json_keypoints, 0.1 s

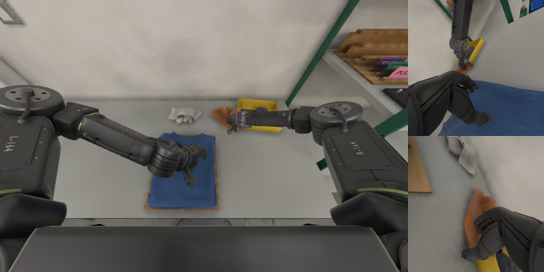R 628 -166 160, 11 -23 -97, 91 42 0, 54, tips 13 6 105, 17 73 105, 3 73 105, -10 73 102, -23 74 92. L 340 22 294, 0 0 -100, -77 64 0, 55, tips 13 -6 105, 18 -73 106, 3 -73 105, -11 -74 102, -23 -75 92. Base. Head 0 54. Camera 127 0 772, 58 0 -82, 0 -100 0
{"right": {"points": [614.4, -137.8, 275.6, 593.8, -181.6, 159.6, 661.4, -150.2, 159.7], "thumb": [12.8, 5.6, 104.7], "index": [17.5, 72.6, 105.1], "middle": [3.0, 72.7, 105.2], "ring": [-10.1, 72.7, 102.1], "little": [-23.4, 74.4, 91.9]}, "left": {"points": [339.7, 22.1, 413.7, 311.0, 46.2, 293.8, 368.4, -1.4, 293.6], "thumb": [12.7, -5.8, 104.6], "index": [18.0, -72.9, 105.6], "middle": [3.4, -72.9, 105.4], "ring": [-10.9, -73.8, 102.5], "little": [-23.3, -75.2, 91.7]}, "base": [0.0, 0.0, 0.000], "head": [-0.002, 0.951]}

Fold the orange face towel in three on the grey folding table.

{"right": {"points": [614.4, -137.9, 275.5, 597.9, -179.8, 159.6, 657.3, -152.2, 159.6], "thumb": [12.8, 9.4, 104.7], "index": [17.5, 67.0, 105.1], "middle": [3.0, 68.1, 105.2], "ring": [-10.1, 68.1, 102.1], "little": [-22.6, 71.1, 91.7]}, "left": {"points": [339.7, 22.2, 413.7, 310.9, 46.4, 293.8, 368.5, -1.3, 293.7], "thumb": [12.8, -5.0, 104.5], "index": [17.9, -73.1, 105.6], "middle": [3.4, -73.1, 105.4], "ring": [-10.9, -74.0, 102.5], "little": [-23.0, -74.8, 92.1]}, "base": [-0.2, -0.2, 0.000]}
